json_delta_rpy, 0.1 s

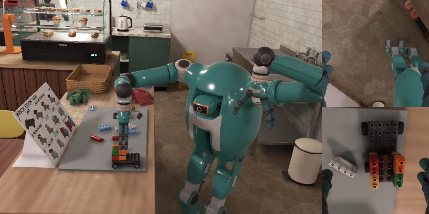R 513 -169 124, 4 5 -100, 64 76 6, 126, tips 0 -75 146, 12 73 146, -12 73 147. L 286 319 340, 0 0 -100, 0 -100 0, 126, tips 0 75 145, 12 -74 147, -12 -74 147. Base. Camera 1292 769 807, -68 -62 -39, -69 72 5

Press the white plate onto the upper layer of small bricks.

{"right": {"position": {"x": -1.8, "y": -2.2, "z": 1.1}, "rotation": {"roll": 0.0, "pitch": 0.0, "yaw": -0.3}, "thumb": {"thumb_x": 0.0, "thumb_y": 5.2, "thumb_z": 0.3}, "index": {"index_x": 0.0, "index_y": -4.1, "index_z": 0.3}, "middle": {"middle_x": 0.0, "middle_y": -4.7, "middle_z": 0.2}}}
